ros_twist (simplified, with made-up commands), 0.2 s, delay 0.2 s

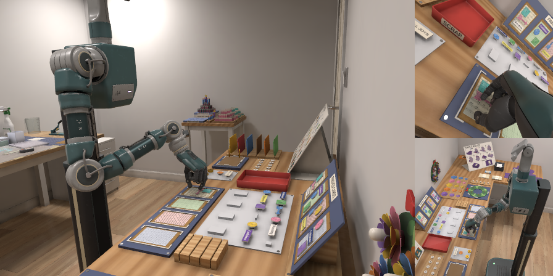R 365 34 21, -11 1 -99, 99 -4 -11, 13, tips 14 27 124, 15 66 125, 6 43 74, -10 41 65, -22 39 59. Base. Camera 740 -919 420, -31 93 -21, 95 31 -4

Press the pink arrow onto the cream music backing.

twist: {linear: {x: 0.012, y: -0.011, z: 0.051}, angular: {x: 0.00, y: 0.00, z: 0.00}}
gripper: {position: 0.016}
thumb: {thumb_x: 0.000, thumb_y: 0.000, thumb_z: 0.000}
index: {index_x: 0.000, index_y: 0.000, index_z: 0.000}
middle: {middle_x: 0.000, middle_y: 0.000, middle_z: 0.000}
ring: {ring_x: 0.000, ring_y: 0.000, ring_z: 0.000}
little: {little_x: 0.000, little_y: 0.000, little_z: 0.000}
cmd_vel: {linear: {x: 0.000, y: 0.000}, angular: {z: 0.00}}
